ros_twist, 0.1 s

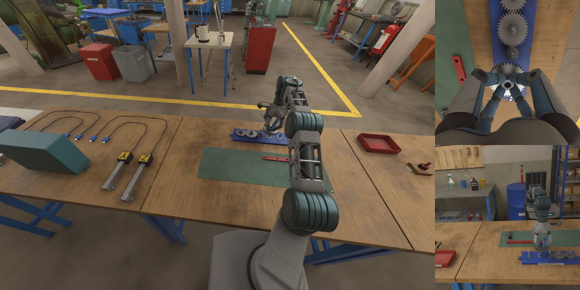R 727 -96 105, -1 0 -100, 66 -75 -1, 19, tips 0 -18 156, 19 0 157, 0 19 157, -19 0 157. Base. Camera 20 169 697, 67 5 -74, 7 -100 0

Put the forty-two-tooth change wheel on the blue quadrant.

twist: {linear: {x: 0.029, y: -0.025, z: 0.001}, angular: {x: 0.00, y: 0.00, z: 0.00}}
gripper: {position: 0.004}
thumb: {thumb_x: 0.000, thumb_y: 0.000, thumb_z: 0.000}
index: {index_x: 0.000, index_y: 0.000, index_z: 0.000}
middle: {middle_x: 0.000, middle_y: 0.000, middle_z: 0.000}
ring: {ring_x: 0.000, ring_y: 0.000, ring_z: 0.000}
cmd_vel: {linear: {x: 0.000, y: 0.000}, angular: {z: 0.00}}
